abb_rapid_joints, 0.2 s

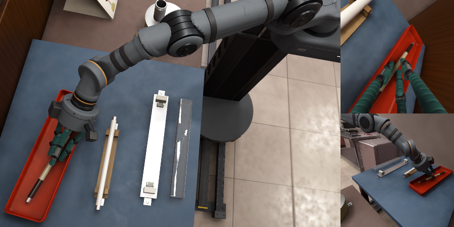R joints 62 5 94 33 55 34 -23, 516 -692 878, 63 -34 -69, 72 -8 69, 29. Torso joints 870. Camera 661 -477 1754, -35 12 -93, -9 98 16
MoveAbsJ [61.8,4.9,93.7,33.0,55.0,34.4,-23.4], vmax, fine, tool0;
g_MoveTo 29.4;
Set_torso [870.0];

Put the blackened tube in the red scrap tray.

MoveAbsJ [61.0,5.9,91.9,35.8,56.5,34.0,-25.1], vmax, fine, tool0;
g_MoveTo 29.3;
